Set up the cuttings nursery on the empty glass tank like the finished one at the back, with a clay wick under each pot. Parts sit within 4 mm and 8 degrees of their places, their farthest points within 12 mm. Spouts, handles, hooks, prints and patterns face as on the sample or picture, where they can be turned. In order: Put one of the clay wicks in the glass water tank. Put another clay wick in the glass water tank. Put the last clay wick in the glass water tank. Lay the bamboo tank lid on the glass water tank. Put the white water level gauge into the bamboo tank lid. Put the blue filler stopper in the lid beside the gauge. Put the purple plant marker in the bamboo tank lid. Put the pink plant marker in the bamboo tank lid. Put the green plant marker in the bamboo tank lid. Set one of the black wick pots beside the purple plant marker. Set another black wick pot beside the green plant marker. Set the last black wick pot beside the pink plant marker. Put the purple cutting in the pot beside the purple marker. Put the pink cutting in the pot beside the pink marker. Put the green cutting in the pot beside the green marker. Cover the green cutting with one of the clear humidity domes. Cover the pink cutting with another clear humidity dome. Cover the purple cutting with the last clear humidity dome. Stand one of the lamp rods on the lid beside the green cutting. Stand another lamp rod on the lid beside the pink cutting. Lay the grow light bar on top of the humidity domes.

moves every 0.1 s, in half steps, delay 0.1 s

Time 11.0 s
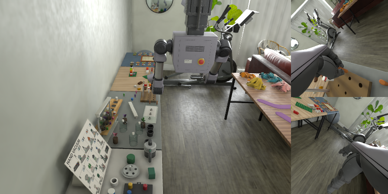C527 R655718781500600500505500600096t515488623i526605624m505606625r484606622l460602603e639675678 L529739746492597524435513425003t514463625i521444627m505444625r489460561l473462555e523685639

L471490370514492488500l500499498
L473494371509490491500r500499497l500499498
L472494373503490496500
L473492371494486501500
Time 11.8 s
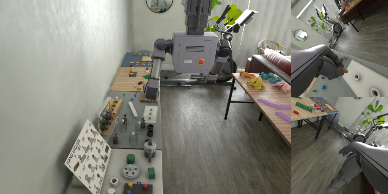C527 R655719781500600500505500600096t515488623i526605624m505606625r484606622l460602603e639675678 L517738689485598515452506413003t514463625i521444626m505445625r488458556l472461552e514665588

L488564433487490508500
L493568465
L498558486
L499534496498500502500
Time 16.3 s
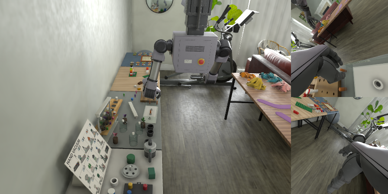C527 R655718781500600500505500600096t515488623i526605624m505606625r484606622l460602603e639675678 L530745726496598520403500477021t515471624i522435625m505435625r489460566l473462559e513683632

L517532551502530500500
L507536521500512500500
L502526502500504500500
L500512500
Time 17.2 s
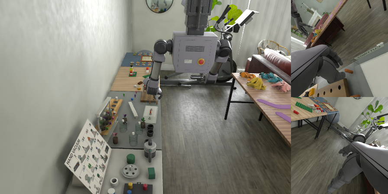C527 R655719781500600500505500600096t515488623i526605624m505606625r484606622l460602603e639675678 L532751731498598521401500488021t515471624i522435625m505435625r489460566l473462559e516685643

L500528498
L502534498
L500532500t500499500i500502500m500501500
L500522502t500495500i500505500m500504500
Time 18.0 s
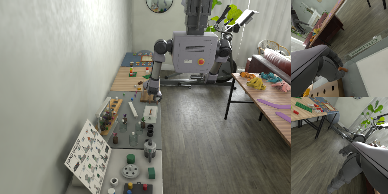C527 R655719781500600500505500600096t515488623i526605624m505606625r484606622l460602603e639675678 L532759731498598521401500488010t515466624i521441626m505440625r489460566l473462559e517685646

Lt500496500i499506499m500504500
L500498498t500501500i500501499m500504500
L500494498m500504501
L500478500m500505500
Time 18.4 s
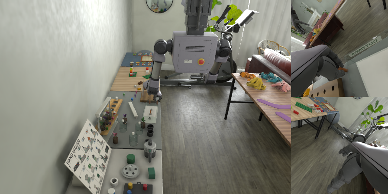C527 R655719781500600500505500600096t515488623i526605624m505606625r484606622l460602603e639675678 L532758730498598521401500488007t515467625i521443625m505445626r489460566l473462559e517685645

L498458500500498500500t500497499m500500499
L496428497500496500500t501491498i500503499m500501498r500500499l500500499
L494404489500490500500t501489497i500504499m500502498r500500497l500500497
L485414467500470500500t500492498
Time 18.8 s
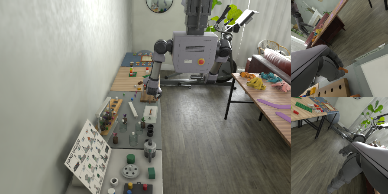C527 R655718781500600500505500600096t515488623i526605624m505606625r484606622l460602603e639675678 L531741729496598521402500481005t515464624i521443625m505445625r489460564l473462557e514684639

L476442444500450500500t500493498i500505499m500504498r500500497
L470476429500436500500t500492497i500506498m500505498r500500497l500500498
L466504428500432500500t501490497l500500498
L466516426500430500500t501488496i499507497m500505497r500500497l500500498
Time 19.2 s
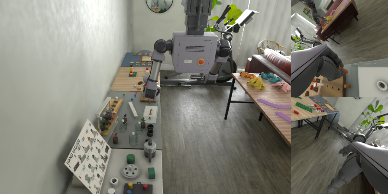C527 R655719781500600500505500600096t515488623i526605624m505606625r484606622l460602603e639675678 L525737716488598517417500444004t515464624i521444625m505446625r489460561l473462555e512680617

L466522426500430500500t501487496m500506497r500499497l500499498
L469540435500440500500l500499498
L475558450502454500500m500505498r500499498l500499498
L486562470502472502500r500499498l500499498
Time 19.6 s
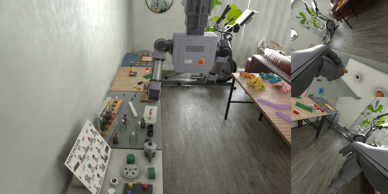C527 R655719781500600500505500600096t515488623i526605624m505606625r484606622l460602603e639675678 L518745702483598511450501414003t515464624i521444625m505446625r488459558l473461553e519674600

L496554487500488502500
L498532498
L498514500
hold
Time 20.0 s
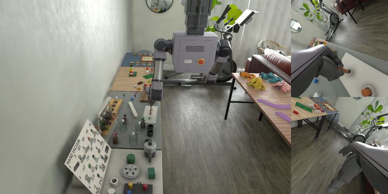C527 R655718781500600500505500600096t515488623i526605624m505606625r484606622l460602603e639675678 L517752700482598510454500411003t515463624i521444625m505446625r488458556l472460551e522675601

hold
hold
L500502498500498498500
L498504498499498492500
L498506498498500488500
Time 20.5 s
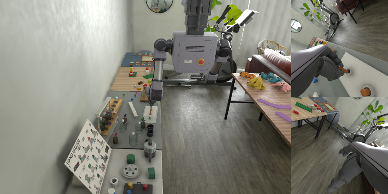C527 R655719781500600500505500600096t515488623i526605624m505606625r484606622l460602603e639675678 L518753700484598509455501411003t515463624i521444625m505446625r488458556l472460551e521674601

L496506499498500488500
L498508500497500490500
L500510500
L500510500
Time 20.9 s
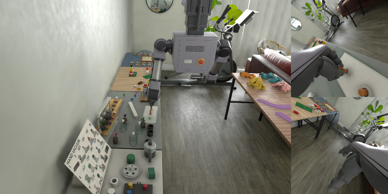C527 R655719781500600500505500600096t515488623i526605624m505606625r484606622l460602603e639675678 L517755700491599508455503411003t515463624i521444625m505446625r488458556l472460551e516674602

L500510500
L500510500
L500510500
L500510500
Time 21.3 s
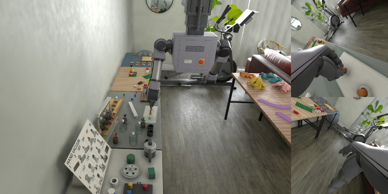C527 R655719781500600500505500600096t515488623i526605624m505606625r484606622l460602603e639675678 L517757700491599508455503411003t515463624i521444625m505446625r488458556l472460551e516675603

L500510500
L500506500
hold
L500504498
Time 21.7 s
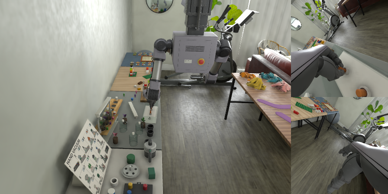C527 R655719781500600500505500600096t515488623i526605624m505606625r484606622l460602603e639675678 L517758700491599508455503411003t515463624i521444625m505446625r488458556l472460551e517675603

hold
hold
L500500500
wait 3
L500500500
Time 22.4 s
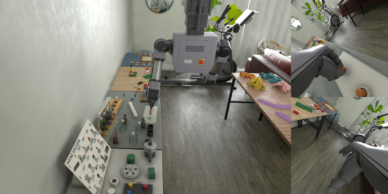C527 R655719781500600500505500600096t515488623i526605624m505606625r484606622l460602603e639675678 L517758700491599508455503411003t515464624i521444625m505446625r488458556l472460551e516675603

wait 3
Lt501492497i500506498m500504498r500499500
Lt500498499i500502499m500501499
Lt500501500i500499500m500499500r500501500
Lr500501500
Li500499500m500499500
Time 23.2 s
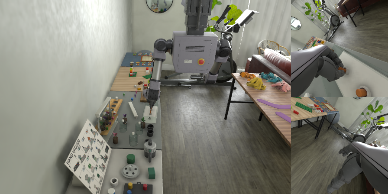C527 R655719781500600500505500600096t515488623i526605624m505606625r484606622l460602603e639675678 L517758700491599508455503411006t514465624i521443625m505445625r488458556l472460551e516675603

Lt500501500i500499500m500499500
Lt500503500i500497500m500497500
Li500497500m500497500
Lm500497500r500500501l500500501
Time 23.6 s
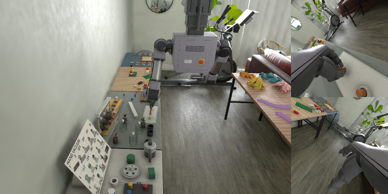C527 R655719781500600500505500600096t515488623i526605624m505606625r484606622l460602603e639675678 L517758700491599508455503411010t514467624i522441625m505443625r488458556l472460551e516675603

Lt501500500m500496500r500501505l500501504
L500496500t500501500i500498500m500496500r500502506l501502505
L500482500500502500500t500503500i500496500m500495500r500502506l500502506
L499464504500508502500r500500505
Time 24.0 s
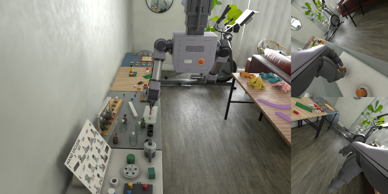C527 R655718781500600500505500600096t515488623i526605624m505606625r484606622l460602603e639675678 L517757700491599508455503411015t515468624i522438625m505438625r489460561l473462556e516675603

L497446524502522502500l500500503
L495442548502540502500
L492458568503556505500r500500501
L493482576503564507500
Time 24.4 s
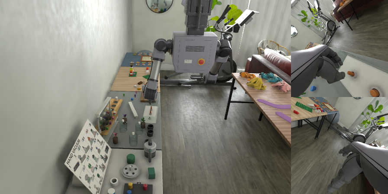C527 R655719781500600500505500600096t515488623i526605624m505606625r484606622l460602603e639675678 L517746707491599511437503423020t515471624i522435625m505436625r489460565l473462559e505676610

L493494578503568507500
L491498577503568505500
L489504577504566503500
L492514570504558503500
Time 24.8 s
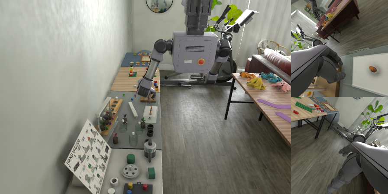C527 R655719781500600500505500600096t515488623i526605624m505606625r484606622l460602603e639675678 L515745724493598518407500464020t515471624i522435625m505436625r489460566l473462559e498679634

L496528544502538502500
L499534520502518500500
L499524504500506500500
L500510500
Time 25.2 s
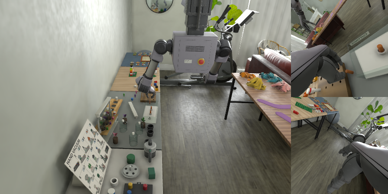C527 R655718781500600500505500600096t515488623i526605624m505606625r484606622l460602603e639675678 L514751732497598521401500487020t515471624i522435625m505436625r489460566l473462559e500681646

hold
hold
L500502500
L500514502
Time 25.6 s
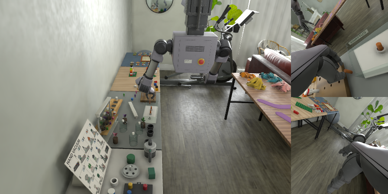C527 R655719781500600500505500600096t515488623i526605624m505606625r484606622l460602603e639675678 L514752732497598520401500487020t515471624i522435625m505436625r489460566l473462559e501681647

L500526502
L500534500
L500534500t500499500m500501500
L500522500t500496500i500503500m500504500
